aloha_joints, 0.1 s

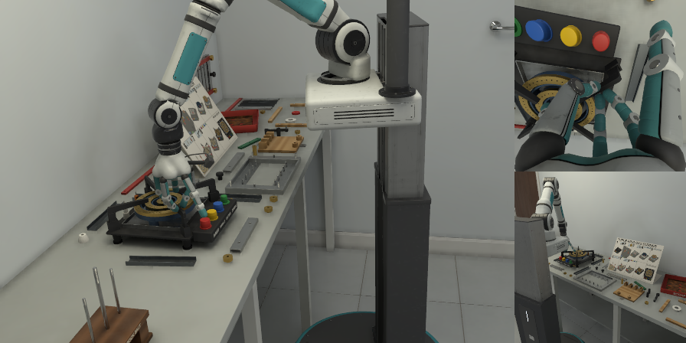R joints -29 45 105 -1 30 -3, 515 246 118, 1 -1 -100, 84 55 0, 9, tips 0 -13 147, 99 -32 141, 7 10 148, -7 10 146, -94 -31 144. Torso joints 869. Base. Camera 146 1563 735, 11 -92 -37, -99 -8 -8
[-0.500, 0.778, 1.833, -0.024, 0.526, -0.058, 0.05, 0.000, -0.013, 0.147, 0.099, -0.032, 0.141, 0.007, 0.010, 0.148, -0.007, 0.010, 0.146, -0.094, -0.031, 0.144, 0.869, 0.000, 0.000, 0.000]

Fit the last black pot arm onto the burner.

[-0.501, 0.683, 1.880, -0.022, 0.575, -0.059, 0.10, 0.000, -0.018, 0.147, 0.105, -0.034, 0.137, 0.011, 0.016, 0.147, -0.010, 0.015, 0.146, -0.102, -0.034, 0.139, 0.869, 0.000, 0.000, 0.000]
